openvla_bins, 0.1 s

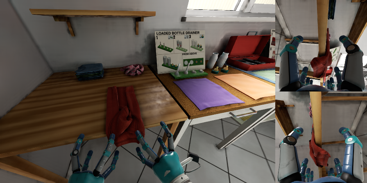R 46 166 330, -40 -46 80, -64 76 12, 119, tips 0 -66 123, 66 0 123, 0 66 124, -66 0 123. L -123 181 302, 2 -50 86, -72 -60 -34, 119, tips 0 67 123, 66 0 123, 0 -66 123, -66 0 123. Base. Head -11 37. Camera 1077, 0 -80 -60

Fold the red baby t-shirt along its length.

123 125 131 128 129 130 240 128 128 128 128 128 128 128 128 128 128 128 128 131 125 132 128 126 128 241 128 128 128 128 128 128 128 128 128 128 128 128 128 128 128 128 128
